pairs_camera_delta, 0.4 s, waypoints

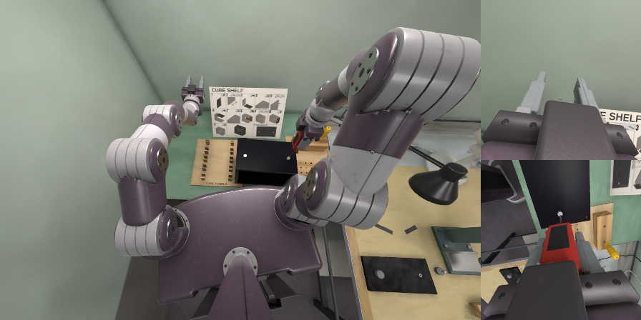R 228 -75 666, -4 41 91, 5 -91 41, 46. L -211 -384 845, 4 -92 40, 100 5 3, 48. Base. Camera 1765, 0 -41 -91

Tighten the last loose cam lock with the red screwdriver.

R: position x=-1 y=+6 z=+10 rotation rx=+0.1 ry=+0.0 rz=+0.0 grip=-9 | L: position x=+0 y=+1 z=+1 | base forward=+0 left=+0 turn_left=+0.0
